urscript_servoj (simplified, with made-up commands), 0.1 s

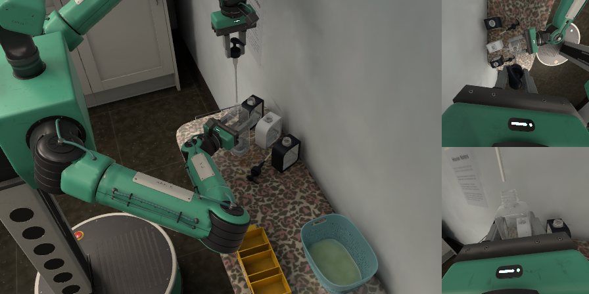R joints 70 37 -107 118 -38 -64 -72, 599 -32 917, 90 44 0, 44 -90 1, 56. L joints 119 9 -96 76 -62 96 157, 585 -36 1179, 0 0 -100, -100 1 0, 31. Torso joints 594. Base. Camera 235 -1018 1882, 19 67 -72, 94 -34 -6
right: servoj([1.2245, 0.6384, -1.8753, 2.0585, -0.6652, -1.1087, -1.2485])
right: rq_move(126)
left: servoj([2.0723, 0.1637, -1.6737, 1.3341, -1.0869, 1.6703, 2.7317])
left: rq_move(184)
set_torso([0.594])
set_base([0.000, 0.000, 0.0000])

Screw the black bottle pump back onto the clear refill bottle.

right: servoj([1.2248, 0.6382, -1.8755, 2.0590, -0.6650, -1.1093, -1.2499])
right: rq_move(140)
left: rq_move(255)
